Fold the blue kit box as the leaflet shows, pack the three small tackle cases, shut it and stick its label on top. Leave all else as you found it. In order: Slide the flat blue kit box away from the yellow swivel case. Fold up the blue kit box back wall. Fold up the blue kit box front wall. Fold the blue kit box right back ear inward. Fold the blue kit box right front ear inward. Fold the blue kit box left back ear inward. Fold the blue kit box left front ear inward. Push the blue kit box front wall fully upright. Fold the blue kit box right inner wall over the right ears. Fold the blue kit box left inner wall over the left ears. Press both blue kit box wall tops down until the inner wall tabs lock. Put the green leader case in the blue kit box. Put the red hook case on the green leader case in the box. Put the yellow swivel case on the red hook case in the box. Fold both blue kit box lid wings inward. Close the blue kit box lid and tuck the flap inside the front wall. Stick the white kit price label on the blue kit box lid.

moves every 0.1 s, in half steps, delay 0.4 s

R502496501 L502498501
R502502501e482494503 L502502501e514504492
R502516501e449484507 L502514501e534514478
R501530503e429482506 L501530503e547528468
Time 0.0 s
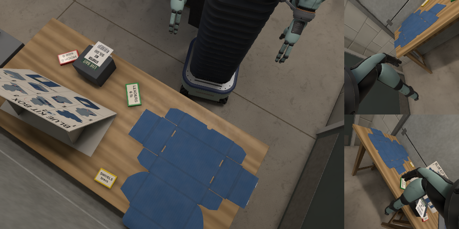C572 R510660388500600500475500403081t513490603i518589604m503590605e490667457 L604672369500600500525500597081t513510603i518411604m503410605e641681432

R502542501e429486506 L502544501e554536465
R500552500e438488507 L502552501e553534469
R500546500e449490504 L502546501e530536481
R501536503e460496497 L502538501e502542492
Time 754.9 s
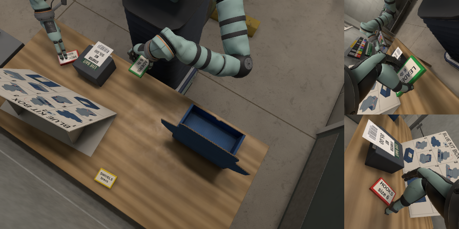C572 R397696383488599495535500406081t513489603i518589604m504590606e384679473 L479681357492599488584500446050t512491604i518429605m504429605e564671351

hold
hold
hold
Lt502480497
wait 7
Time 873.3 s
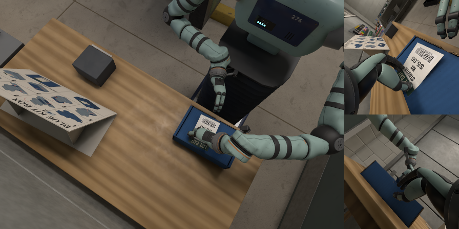C572 R549703320492564424493423436016t513525604i517554605m503554605e507697426 L531695289497600495586500448040t513487604i517435605m504434605e622663283

hold
hold
L510508515i501498500
L518506529500498500500i501498500
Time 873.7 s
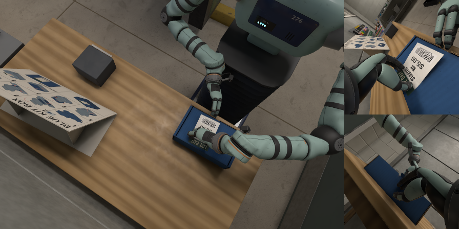C572 R547706317492564424494423436016t513525604i517554605m503554605e506697424 L531695289497600495586500448040t513487604i517434605m504434605e622663283

L523506539i501498501
L527506544i501499501
L529506545
L528506547t502500500i501501500
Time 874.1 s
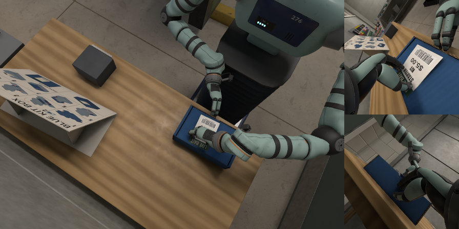C572 R547706317492564424494423436016t513525604i517554605m503553605e506697424 L532695291497600495586500449040t512487604i517434605m504435605e623663282

L526506546
L527504541i501502500
L517488526e507502500
L508472510e496490495
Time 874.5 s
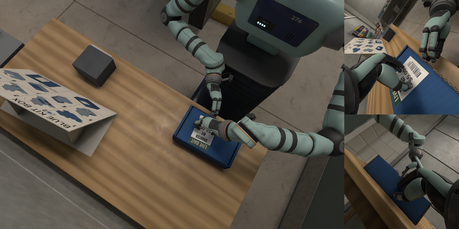C572 R547706317492564424494423436016t513525604i517554605m503553605e506697424 L538695301497600495586501449041t513487604i518432606m504435605e629666282

L503476502t500499500i500501500
L502488501t499500500i499500500
hold
Rm501501501 Lt499500500
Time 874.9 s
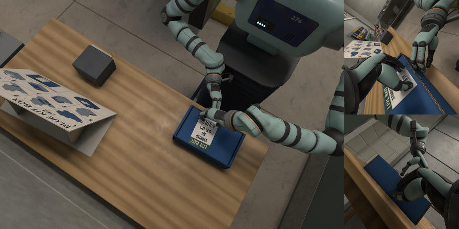C572 R547706317492564424494423436016t513525604i517554605m503553605e506697424 L542694306497600495586500449040t514487604i518434605m504435605e632666282

L500498500t499497500i500503500m500502500
L494496490t500492500i500509500m500508500
L488494477t500493500i500507500m500506500
Rm499499499 L484494472t500494499i500504499m500502499
L482494471t500499500i500503500m500501500
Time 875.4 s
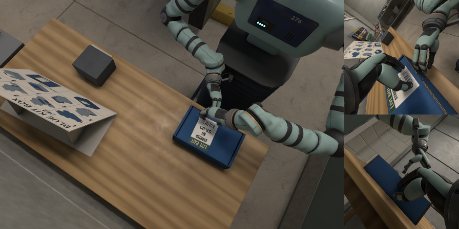C572 R547706317492564424494423436016t513525605i517554605m503554605e506697424 L542692306497600495586500449040t513487604i518434605m504435605e631665281

L484494472t500497500i500505500m500504500
L486496473i500504500
L484496472t500496500i500503500m500504500
L484498472i500503500m500501500
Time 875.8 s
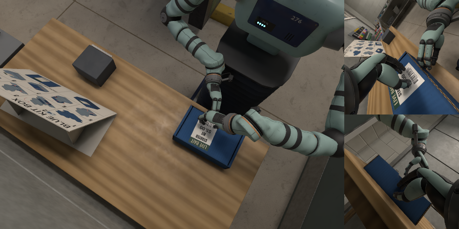C572 R547706317492564424494423436016t513525605i517554605m504554605e506697424 L539691301497600496586500449026t513479604i518442605m504440605e628663281

L484500472t501490497i500508498m500503499
L486500473t499500500i500501500m500500501
L486502473t500495499i500503499m500502500
L487504476t499503502i500496501m500500501
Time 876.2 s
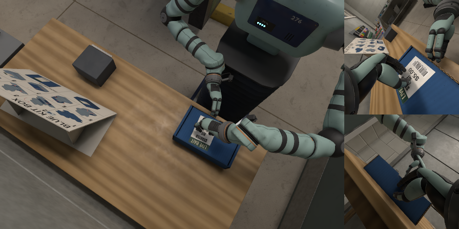C572 R547706317492564424494423436016t513525605i517554605m503553605e506697424 L535691295497600496586500449019t513477604i518446605m504445605e626662281

L490510482t500502501
L496516491
L504516505
L512510519i500499500
